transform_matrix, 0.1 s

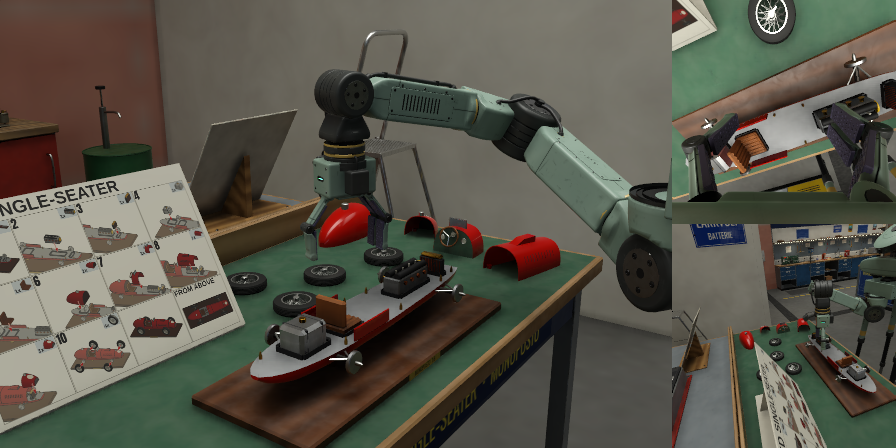R 672 159 150, 0 0 -100, -39 -92 0, 108. Base. Camera 45 1001 508, 58 -76 -29, -80 -60 -1
matrix: 0.919 -0.394 0.003 0.672 -0.394 -0.919 -0.001 0.159 0.003 0.000 -1.000 0.150; gripper: 0.108
base: 0.000 0.000 0.000

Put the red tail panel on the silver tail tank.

matrix: 0.920 -0.391 0.003 0.672 -0.391 -0.920 -0.002 0.159 0.003 0.001 -1.000 0.150
base: 0.002 -0.002 0.000
